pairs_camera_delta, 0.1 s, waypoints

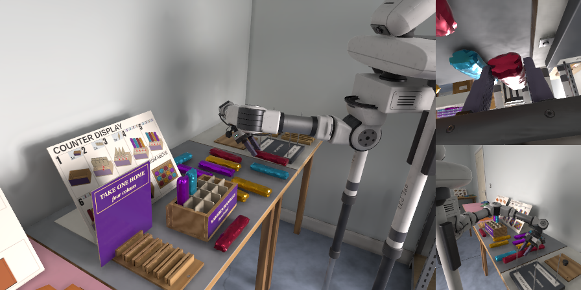R 169 29 1381, 56 83 -1, 49 -33 81, 39. Base. Camera 633, 3 -91 -40

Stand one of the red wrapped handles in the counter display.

position x=-5 y=-21 z=-21 rotation rx=+2.0 ry=-1.5 rz=+3.6 grip=-4 | base forward=+0 left=+0 turn_left=+0.0
